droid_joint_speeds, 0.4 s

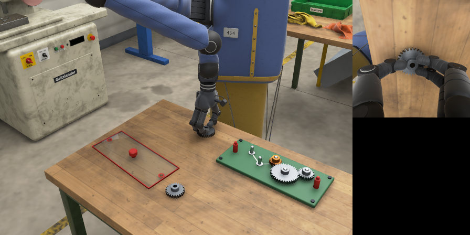R joints 117 31 -122 137 -64 -1 -137, 535 -129 896, 8 -2 -100, 84 -53 7, 18, tips 0 -21 159, 15 20 161, -15 20 161. Torso joints 639. Base. Camera 1773 -29 1754, -83 -15 -54, -15 99 -4

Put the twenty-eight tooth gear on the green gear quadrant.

[0.00, 0.00, 0.00, 0.00, 0.00, 0.00, 0.00, 0.98, 0.000, 0.033, -0.022, 0.000, -0.024, -0.016, 0.000, -0.024, -0.017, 0.000, 0.000, 0.000, 0.000]
